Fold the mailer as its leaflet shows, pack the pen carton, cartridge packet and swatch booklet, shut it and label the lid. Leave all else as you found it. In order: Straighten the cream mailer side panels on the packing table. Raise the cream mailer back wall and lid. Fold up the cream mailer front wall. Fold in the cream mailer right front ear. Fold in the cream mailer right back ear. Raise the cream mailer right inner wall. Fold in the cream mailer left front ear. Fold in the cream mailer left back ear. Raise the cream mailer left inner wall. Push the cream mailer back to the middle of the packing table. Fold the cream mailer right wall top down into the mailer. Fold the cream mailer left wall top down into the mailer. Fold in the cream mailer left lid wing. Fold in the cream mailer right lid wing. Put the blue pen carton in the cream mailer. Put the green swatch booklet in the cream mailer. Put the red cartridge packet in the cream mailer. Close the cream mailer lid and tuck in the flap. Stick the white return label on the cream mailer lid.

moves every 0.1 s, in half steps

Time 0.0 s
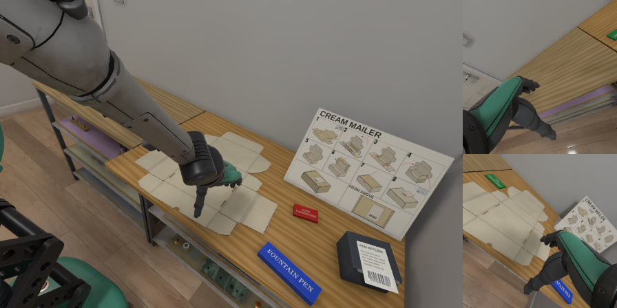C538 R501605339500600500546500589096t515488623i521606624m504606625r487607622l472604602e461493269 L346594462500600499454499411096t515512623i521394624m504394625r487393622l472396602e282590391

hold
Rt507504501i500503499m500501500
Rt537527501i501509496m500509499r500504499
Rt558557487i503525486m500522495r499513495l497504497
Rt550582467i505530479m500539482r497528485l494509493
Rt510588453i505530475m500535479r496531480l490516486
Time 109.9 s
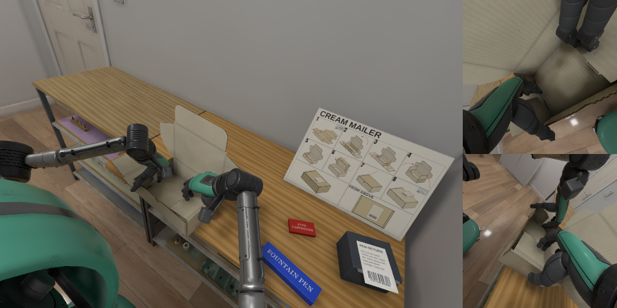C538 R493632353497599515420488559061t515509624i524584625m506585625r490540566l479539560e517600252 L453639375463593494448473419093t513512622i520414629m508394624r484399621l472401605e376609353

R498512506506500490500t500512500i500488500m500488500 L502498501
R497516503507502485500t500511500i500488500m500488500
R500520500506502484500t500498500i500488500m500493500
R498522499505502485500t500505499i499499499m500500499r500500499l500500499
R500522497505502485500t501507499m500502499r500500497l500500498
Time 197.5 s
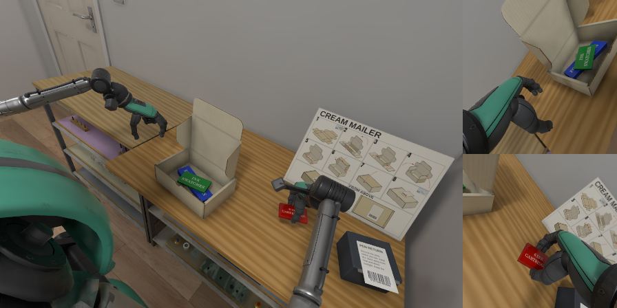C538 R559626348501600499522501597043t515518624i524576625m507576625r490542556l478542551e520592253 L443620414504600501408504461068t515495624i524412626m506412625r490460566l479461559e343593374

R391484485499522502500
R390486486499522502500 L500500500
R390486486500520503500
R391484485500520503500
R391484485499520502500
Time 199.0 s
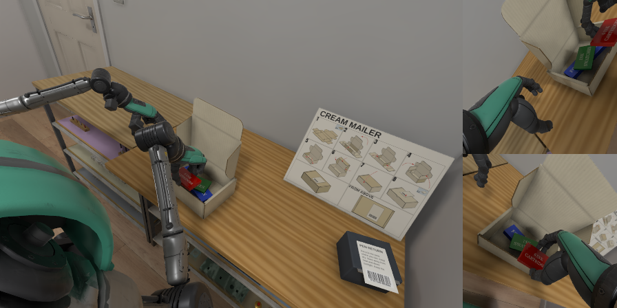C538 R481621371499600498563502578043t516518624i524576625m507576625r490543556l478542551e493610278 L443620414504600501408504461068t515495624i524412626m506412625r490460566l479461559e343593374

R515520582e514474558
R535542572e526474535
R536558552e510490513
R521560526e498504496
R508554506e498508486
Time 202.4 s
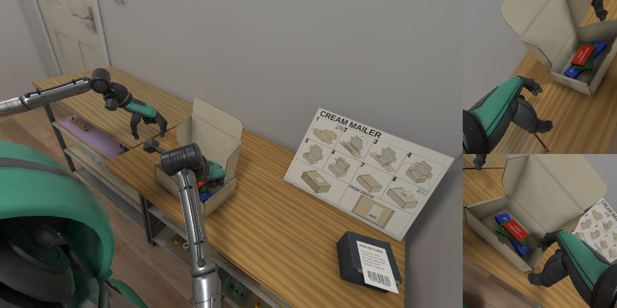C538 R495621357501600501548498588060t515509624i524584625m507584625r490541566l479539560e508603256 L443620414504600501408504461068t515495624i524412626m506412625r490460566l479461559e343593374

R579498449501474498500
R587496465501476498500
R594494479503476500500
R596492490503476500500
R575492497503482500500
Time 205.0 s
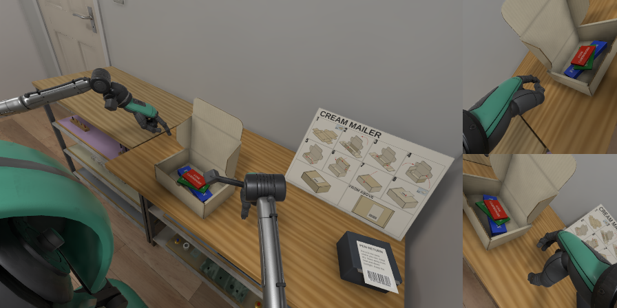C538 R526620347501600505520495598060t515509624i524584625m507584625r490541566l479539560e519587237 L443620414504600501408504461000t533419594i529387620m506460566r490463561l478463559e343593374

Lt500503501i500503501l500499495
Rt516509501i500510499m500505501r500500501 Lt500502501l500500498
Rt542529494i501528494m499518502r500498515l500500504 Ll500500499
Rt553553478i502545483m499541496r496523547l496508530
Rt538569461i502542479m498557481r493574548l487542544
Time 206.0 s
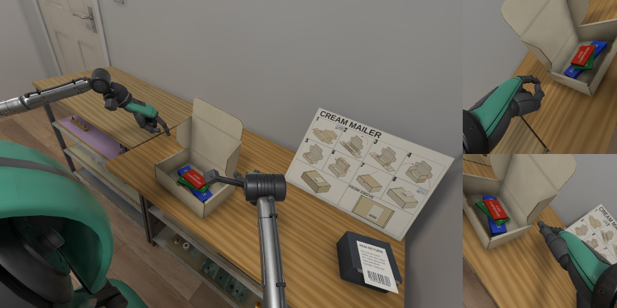C538 R526620347501600505520495598028t560601577i526638603m504649606r483637604l459617591e519587237 L443620414504600501408504461000t533422595i529390621m505460564r490463559l478463554e343593375

Rt488486515i503482513m501402500r505422508l508458514
Rt480481515i502479515m501404458r507403468l517424492
Rt478485509m500444442r505431444l516431462
Rt485491505i500489505r502477449l516465454
Rt494496500i500491504l506495470
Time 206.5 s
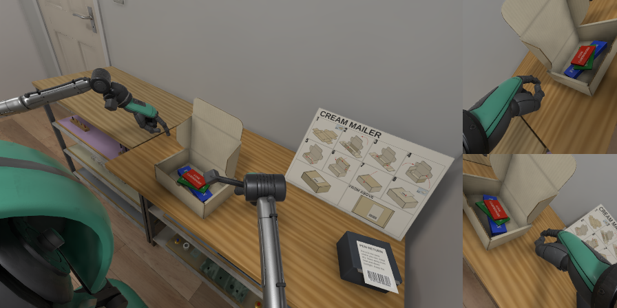C538 R526620347501600505520495598000t534581595i529616619m505540571r490536567l478537566e519587237 L443620414504600501408504461000t533422595i529390621m505460564r490463559l478463554e343593375

Rt499497501m500500493r500501493l500500490
R498500499500496500500t500498499m500501495 L499496502500504497500
R500502493502478501500r500500498l500500498 L496480515498514493500
R504502488504460501500 L494464528498526489500
R507500485504452501500 L493454535498532486500
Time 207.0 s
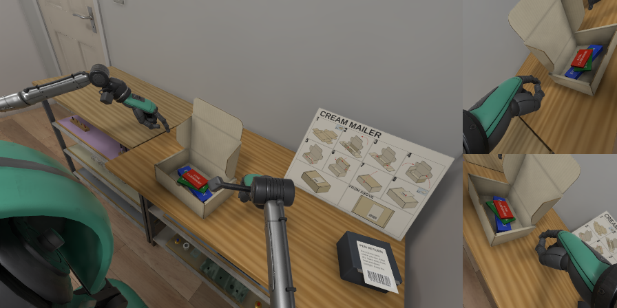C538 R526620346500600506509494599000t533578594i529610622m505540564r490537559l478537555e520584235 L443618416507600500405507468000t533422595i529390621m505460564r490463559l478463554e342591376

R507500488504452501500 L495454536497532485500
R505502494504452501500 L496454535498532483500
R504502495504450501500 L498454536498532483500
R500502497504450501500 L499454534497532485500
R496504502504452501500 L502456534498532486500
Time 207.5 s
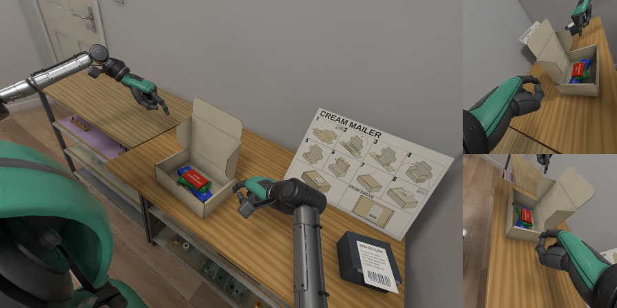C538 R527620343496599510463489592000t533578594i529610622m505541564r490537559l478537554e522583238 L442605426521598494402521497000t533422595i529390621m505460564r490463559l478463554e348588382

R486510512503454502500 L509460532498532486500
R476516522503458502500 L518464529497532485500
R469520531502474501500 L532470527497532485500
R466522535 L545478524499532484500
R477516523 L555482520499530484500
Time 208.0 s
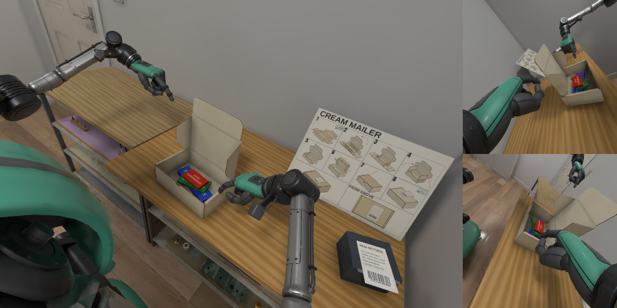C538 R520625350491599510435486575000t533578594i529610622m505541564r490537559l478537554e521589249 L450595434532593482411536529000t533422595i529390621m505460564r490463559l478463554e365584391

R494504508501500498500 L562484517498530486500
R500500500 L566486515498532486500
L570488510498530486500
L576492495500526487500
L583496477500522490500
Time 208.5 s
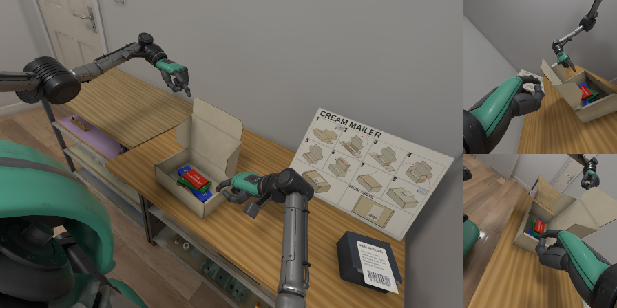C538 R519626351491599510435486574000t533578594i529610622m505541564r490537559l478537554e521590250 L469591436538588470429548551000t533422595i529390621m505460564r490463559l478463554e393570396

L580500458499512494500
L578504444
L574508439
L573508437
L573508437
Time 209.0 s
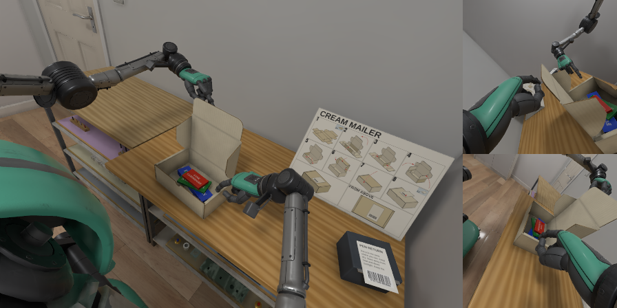C538 R519626351491599511435486574000t533578594i529610622m505541564r490537559l478537554e521590250 L488592423538587468433550555000t533422595i529390621m505460564r490463559l478463554e404572391

L569506442
L543504463
hold
hold
hold
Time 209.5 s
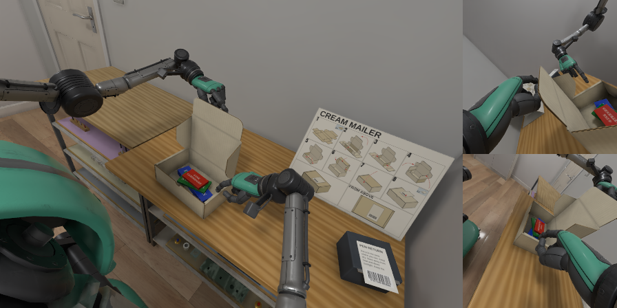C538 R519626351491599511435486574000t533578594i529610622m505541564r490537559l478537554e521590250 L500593413538587468433550554000t533422595i529390621m505460564r490463559l478463554e408575388

hold
R496510502
R492522504
R493528502
R497526500
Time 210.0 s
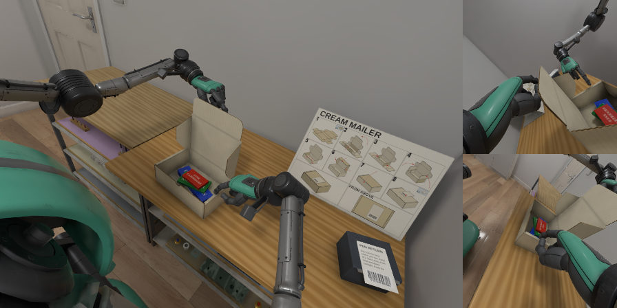C538 R518629352491599511435486574000t533578594i529610622m505541564r490537559l478537554e520591251 L500593413538587468433550554000t533422595i529390621m505460564r490463559l478463554e408575388

R500528500
R504528498 L498498493e489504504
R502524497 L484498468504500501500
R500520497 L469498441508500503500
Ri498495502 L459502429510500503500
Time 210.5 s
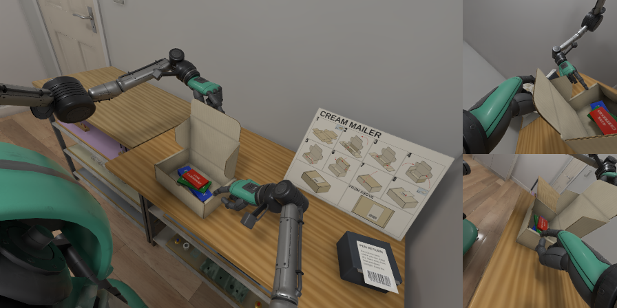C538 R518633351489599513435483574000t533578594i530616619m505541564r490537559l478537554e519592250 L496593406537588471432547556000t533422595i529390621m505460564r490463559l478463554e401582388

Ri498494503 L453504426510500503500
Ri498493503 L450512430512500504500t500500499
Ri498492503 L450518434512500504500
Ri498491504 L450528437515500504500t500500499
Ri498489505 L453534439515500504500
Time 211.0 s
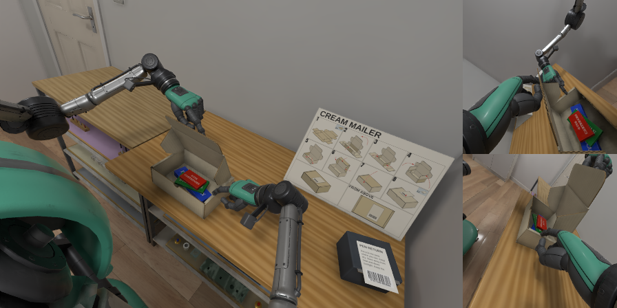C538 R518634351489599513435483574000t533578594i530618618m505541564r490537559l478537554e519593250 L482597388535592483430538560000t533422594i529390621m505460564r490463559l478463554e382595383

Ri498488505 L455544443515500504500
Ri498486505 L457550447514500505500i501501501
Ri498486506 L462558454514500505500
Ri497486506 L466566459514500505500t500500501
Ri498485506 L474564468515500504500i502503501
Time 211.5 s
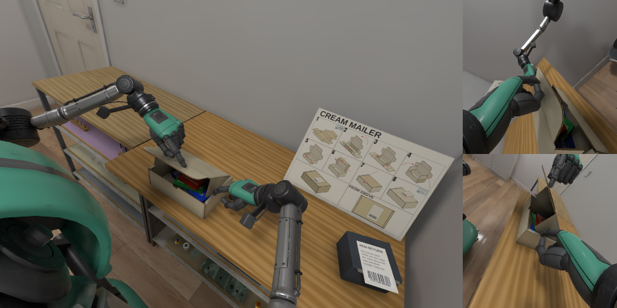C538 R518633352489599513435483574000t533578594i529616618m505541564r490537559l478537554e519593250 L471611375532595496428527564000t533422594i528388621m505460564r490463559l478463554e365601376

Ri498483506 L479562474512500504500
Ri497482506 L485562481512498504500
Ri497481506 L488560486510498503500i501503501
Ri497480506 L491554488510500500500
L496548492510500500500i501504501
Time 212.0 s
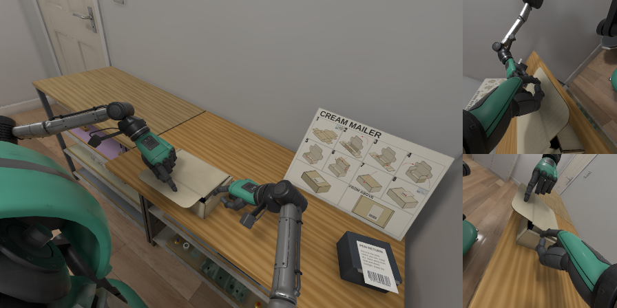C538 R518633352489598513435483574000t533578594i529614619m505541564r490537559l478537554e519593250 L466627369530595506427519565000t533422595i529390621m505460564r490463559l478463554e356603370

Ri497480506 L498542496510500500500
L500540500507500500500i500502501
Ri497479506 L502538504506500499500
L505540506504498501500
Ri498478506 L510540510i501503501
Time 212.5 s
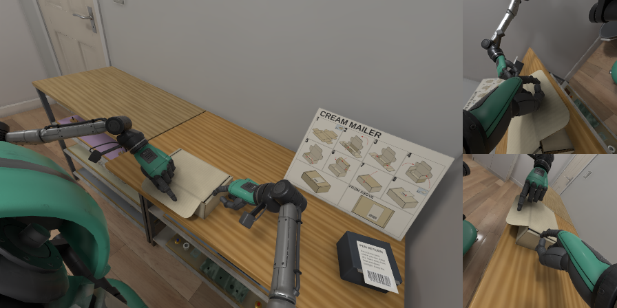C538 R517633352489598513435483574000t533578594i528613620m505541564r490537559l478537554e519593250 L466637369532594512427517566000t533422595i528388621m505460564r490463559l478463554e354605367

L513534512
Ri498478507 L503516502505500504500
Ri498477507 L491496488508498506500i499507502
Ri498477506 L483486479507496508500
L481482475504496508500i499507502
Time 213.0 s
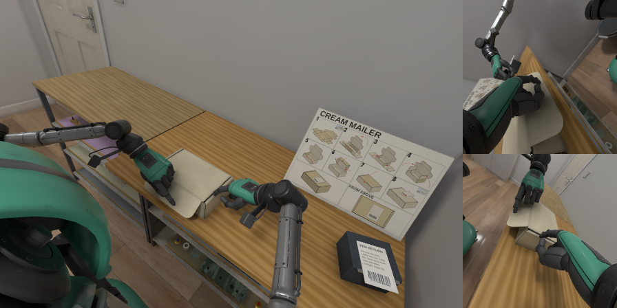C538 R518633352488598514435482574000t533578594i529612621m505541564r490537559l478537554e519593250 L465638367530594515426513566000t533422595i530390621m505460564r490463559l478463554e353605367

L478484473504496508500i499506502
Ri497477506 L481488473505498506500i499505502
L488494483
L496498495i500498500
Li500495499
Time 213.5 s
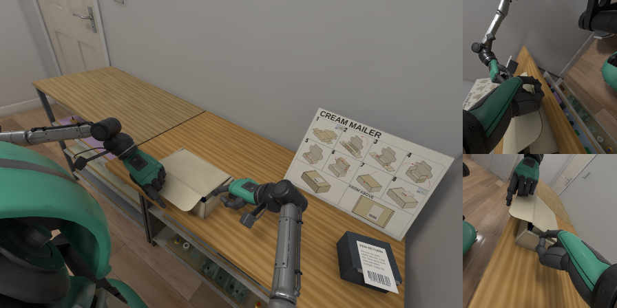C538 R517632352488598514435482574000t533578594i529610622m505541564r490537559l478537554e519593250 L460635362526595518424509565000t533422595i528396623m505460564r490463559l478463554e349603366

Ri498478505 Li500494498
Ri498479505
L503500500
L504500501
hold
L504502501m500499499
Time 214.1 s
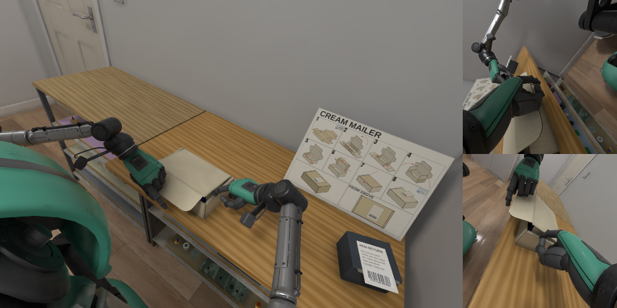C538 R517632352488598514435482574000t533578594i529610622m505541564r490537559l478537554e519593250 L460635362526595518424509565000t533422595i529390621m505460564r490463559l478463554e350604366

hold
Ri497479504
hold
R505510496490498493500
R506486499487492490500 Lm500500501
R516470515484488488500i498479504 Lm500501501
R539466542486488489500i499485502
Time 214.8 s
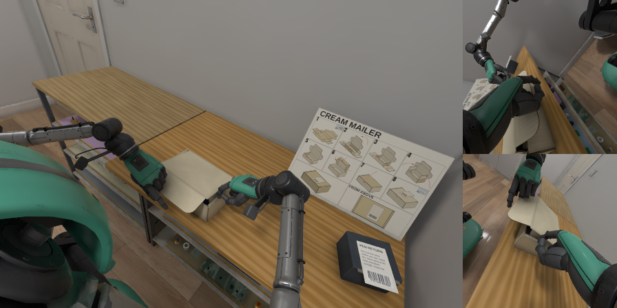C538 R519629353492599507431489572000t533578594i527593625m505541564r490537559l478537554e521591255 L461635362526595518424508565000t533422595i529390621m505459564r490463559l478463554e350604366

R556470565487488490500i500499500
R562478580487486490500i502513498
R554486591486486489500i502516498
R530490603484486485500i501514497
R499496600485486481500i501510497
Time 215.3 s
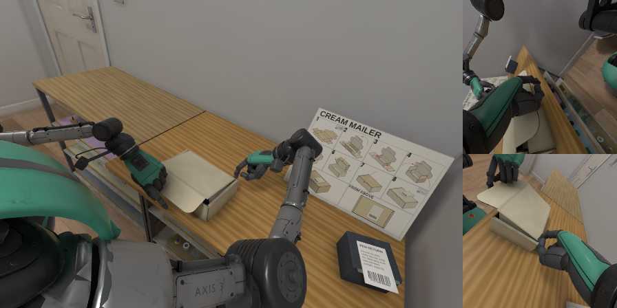C538 R533624375500600493422504563000t533578594i528603623m505541564r490537559l478537554e521580290 L461635362526595518424508565000t533422595i529390621m505460564r490463559l478463554e350604366

R470504585486488479500
R452514566487490480500
R441520551491492486500
R443520532493496490500i500501500
R455516513498498493500
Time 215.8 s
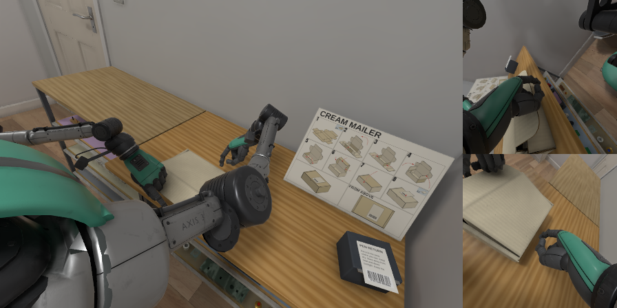C538 R522627390514598483419521554000t533578594i529609621m505541564r490537559l478537554e510573310 L461635362526595518424508565000t533422595i529390621m505460564r490463559l478463554e350604366

R470510500500498497500 Lm500499499
R487504498
R497500500500500500500
R500500500
hold
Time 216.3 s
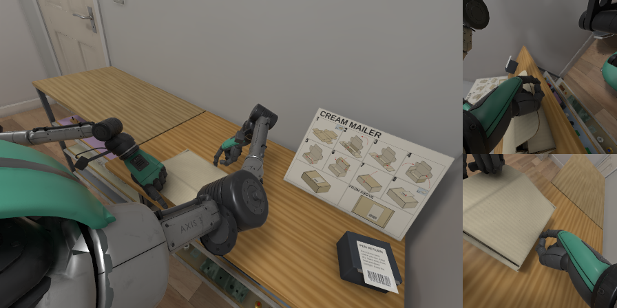C538 R517629391517597482419524553000t533578594i529610621m505541564r490537559l478537554e510575310 L461635362526595517424509565000t533422595i529390621m505459563r490463559l478463554e350604366

Lm500501500
L507500500505498496500m500501501
L522500501516494489500
L531498506523492483500
L532492511526494479500
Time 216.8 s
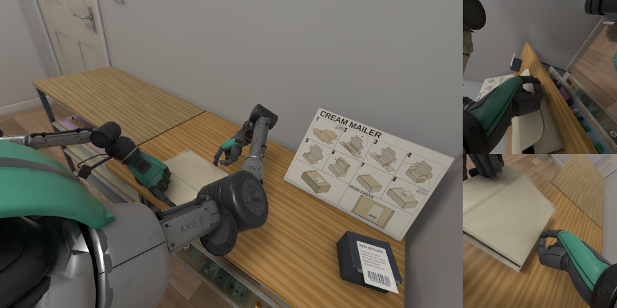C538 R517629391517597482419524553000t533578594i528610621m505541564r490537559l478537554e510575309 L466635363533589530423508563000t533422595i529390621m505460564r490463559l478463554e350605364

L527484518527496481500
Ri502500500 L523476525529498479500
L524472531527498481500
Ri504501500 L523472535526498482500t499500500
Ri506501499 L525472537525498481500
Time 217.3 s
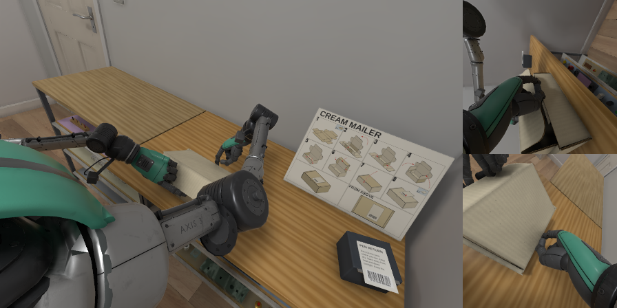C538 R517629391517597483420524554000t533578594i524609622m505541564r490537559l478537554e510575309 L472627370548572551423506564000t533422595i530390621m505460564r490463559l478463554e350606362

Ri507502499 L524474538522498484500i498500500m500499500
Ri506502499 L525476539518498486500t499500499
L527478538517498488500
Ri507502499 L525480537514500491500
Ri507502499 L525482537512500491500i498499500
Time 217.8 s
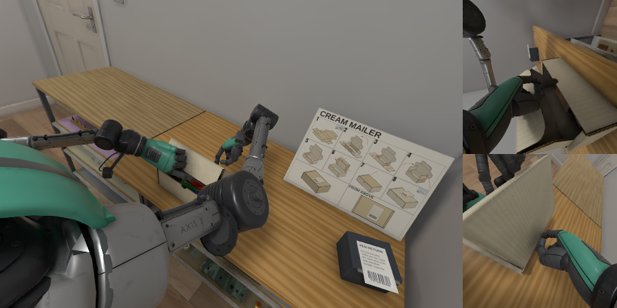C538 R518629391517597483420524554000t533578594i526609622m505541564r490537559l478537554e510575309 L479620380556556561424505565000t532422594i529391621m506459563r490463559l478463554e352606364

Ri508502499 L514486521504500495500e512502504
L490492487492500504500
Ri507502499 L470496460482502511500m500500501
Ri505502499 L463498449478502513500
Ri503502499 L462498448478502513500
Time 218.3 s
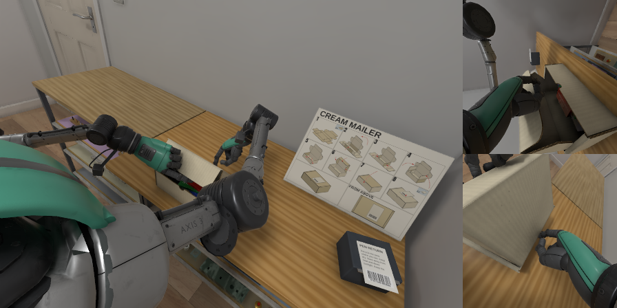C538 R517629391517597482419524554000t533578594i532610621m505541564r490537559l478537554e510575309 L475619374554564555425507565000t532422594i528390621m506459564r490463559l478463554e351605364

Ri503501499 L462498448478504513500
L461494453476500512500i501500500
Ri499500500 L457490464473490512500
Ri497500500 L455488473469486511500
L457486480463488512500e479492491
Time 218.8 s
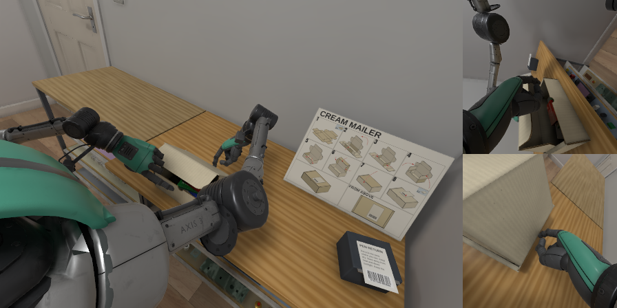C538 R517629391517597482419524553000t533578594i532611621m505541564r490537559l478537554e510575309 L463617362543583537420516558000t532422594i529390621m506459564r490463559l478463554e344603362

Ri497499501 L459486484461494515500
Ri497499501 L461488485459498517500
L468492489466498512500
L485494493482500507500
hold
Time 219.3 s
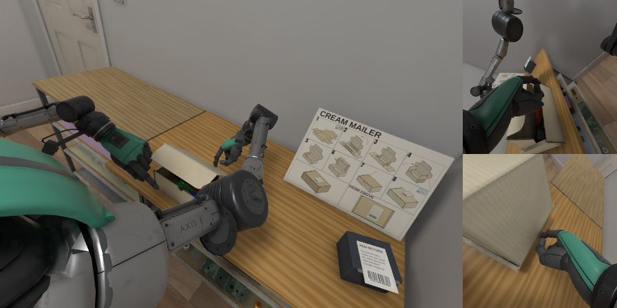C538 R517629391517597482419524553000t533578594i529610622m505541564r490537559l478537554e510575310 L455615358533593513417522551000t532422594i529390621m506459564r490463559l478463554e340600364

hold
R500500500
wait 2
L499500502
hold
L497500500
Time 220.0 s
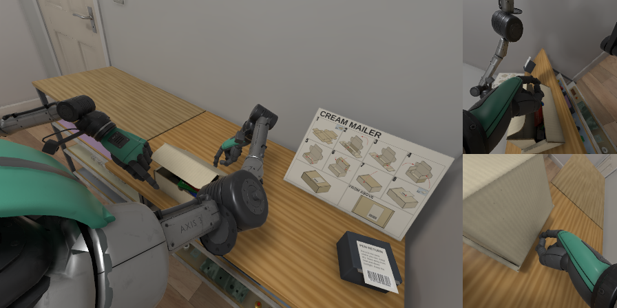C538 R517629391517597482419524553000t533578594i529610622m505541564r490537559l478537554e510575310 L455615359533593513417522551000t532422594i529390621m506459564r490463559l478463554e340600364

hold
hold
hold
Lt500505507i500501501m500501503
Lt498525523i498502502m500502519r500499501
Lt492553531i496503502m500478550r500499503l500500501
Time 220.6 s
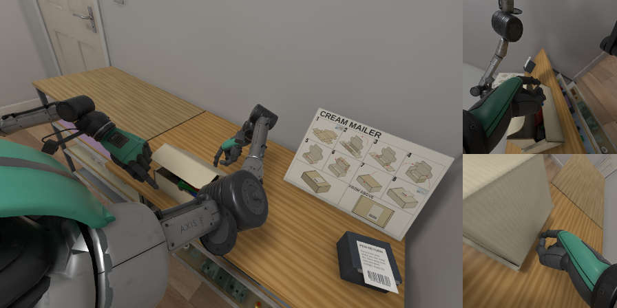C538 R517629391517597482419524553000t533578594i529610622m505541564r490537559l478537554e510575310 L454615359533593514417522551000t532428603i528390622m506461570r490463559l478463554e340599364

Lt487577523i496504502m500446556r500498506l501499503
Lt486562509i497503501m501435538
Lt490540498l501499504
Lt494518496m501479500l500499503
Lr500499501l500500501
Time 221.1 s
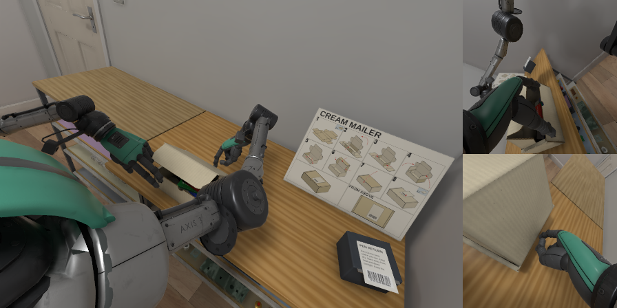C538 R517629391517597482419524553000t533578594i529610622m505541564r490537559l478537554e510575310 L454615359533593514417522551096t516510624i524394624m506395626r490461565l479461559e340599364

Lr500499501l500499501
hold
L499488514497492498500t500492501i500509501m500504499r500500501
L493462552491476496500t500486502i500514502m500510500
L490440583486464495500t500485501i500515501m500512500
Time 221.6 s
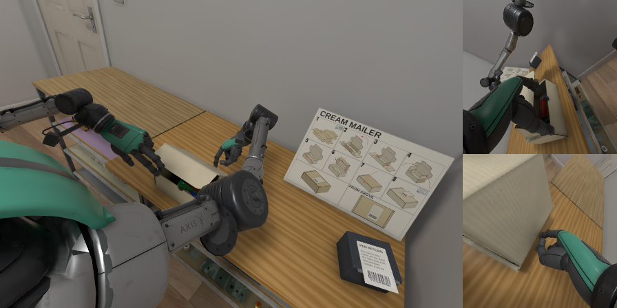C538 R517629391517597482419524553000t533578594i529610622m505541564r490537559l478537554e510575310 L454610366534593513412526540084t515502625i524405626m506401625r490460566l478461560e339598364

L488432592486456495500t500489500i500511500m500513500e501496506
L498440572485456496500t500497500i500504500m500506500e520508507
L523458523479458504500t500497500i500502500m500505500
L547478475476458515500t500496500i500501500m500501500
L561490446485450523500t500490500i500504500m500503500r500500498l500500498
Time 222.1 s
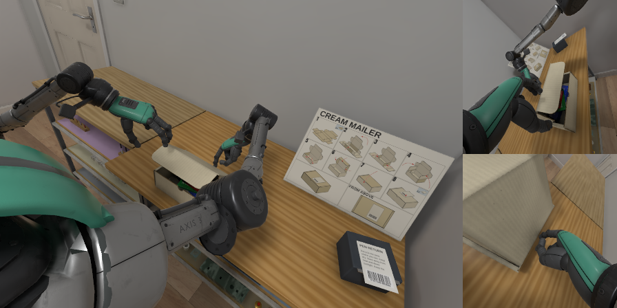C538 R517629391517597482419524553000t533578594i529610622m505541564r490537559l478537554e510575310 L459599374523597508403524497066t515493625i524413625m506411625r490460566l478461560e350602369

L564492436499442522500t500501500i500499500m500501500r500499500l501500500
L556488432516436505500t500502500i500499500m500502500r500500501
L550484435522436487500i500499500r500500501l500500501e615516482
L548484444515446464500e566518470
L551494463505458451500e527522461
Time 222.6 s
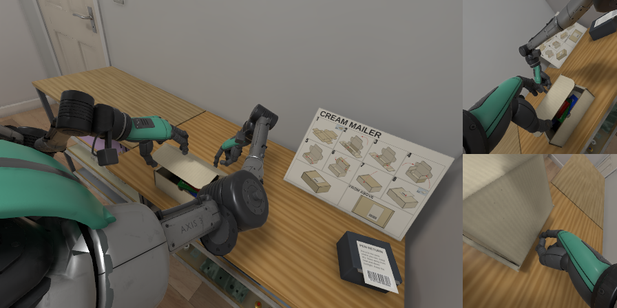C538 R517629391517597482419524553000t533578594i529610622m505541564r490537559l478537554e510575310 L474595358524593529421535450065t515493625i524413626m506413625r490460566l478461560e382608368

L556516505498458463500e525522461
L558530536495458481500e537512468
L538522529495474494500
hold
hold
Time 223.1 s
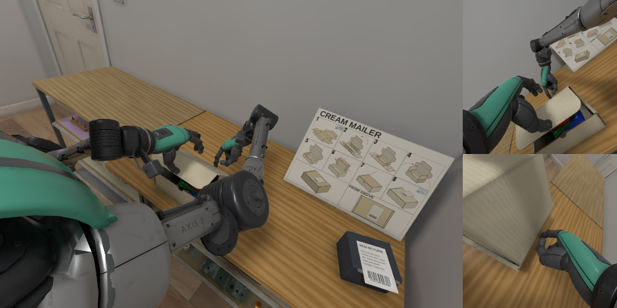C538 R517629391517597482419524553000t533578594i529610622m505541564r490537559l478537554e510575310 L484599362528590532440543432065t515493625i524413626m506413625r490460566l478461560e388611361

L497500500
hold
R501500498 L502504501
R502500494 L503516502501500498500
R504500491 L505528504502500497500
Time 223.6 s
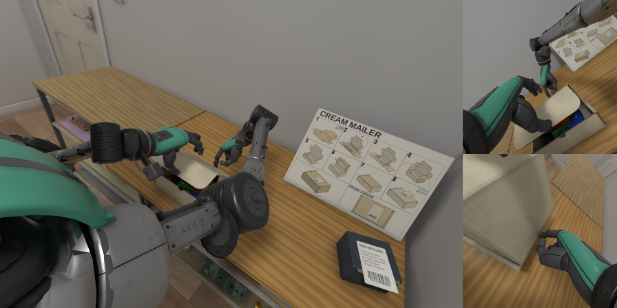C538 R517629390517597482419524553000t533578594i529610622m505541564r490537559l478537554e510575309 L484602362529590532440543433065t515493625i524413626m506413625r490460566l478461560e387611361

R504500488 L505532504504500498500
R504500488 L505532506504500498500
R503500492 L507532510
L510530513
R500500500 L512528517501500498500
